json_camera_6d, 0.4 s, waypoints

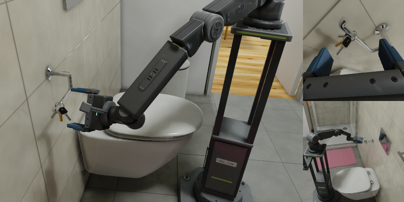R -221 20 775, -94 -14 32, 12 -99 -6, 94. Camera 668, 5 -86 -51
{"arm": {"position": [-0.221, 0.020, 0.775], "rotation": [-0.327, 0.015, -0.945, 0.124, -0.991, -0.059], "gripper": 0.094}}

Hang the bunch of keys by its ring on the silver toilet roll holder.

{"arm": {"position": [-0.219, 0.020, 0.775], "rotation": [-0.327, 0.016, -0.945, 0.124, -0.991, -0.059], "gripper": 0.094}}
